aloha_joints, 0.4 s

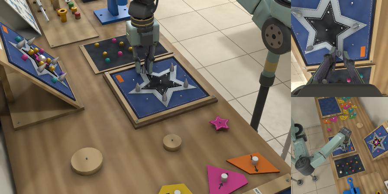R joints 87 109 -79 117 -69 90 130, 600 -176 36, 0 0 -100, 99 -15 0, 19. Torso joints 573. Base. Camera 979 637 681, -32 -69 -65, -90 44 -2
[1.527, 1.897, -1.387, 2.049, -1.200, 1.574, 2.273, 0.16, 0.573, 0.000, 0.000, 0.000]

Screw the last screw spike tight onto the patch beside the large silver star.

[1.502, 1.782, -1.324, 2.050, -1.266, 1.682, 1.337, 0.16, 0.573, 0.000, 0.000, 0.000]
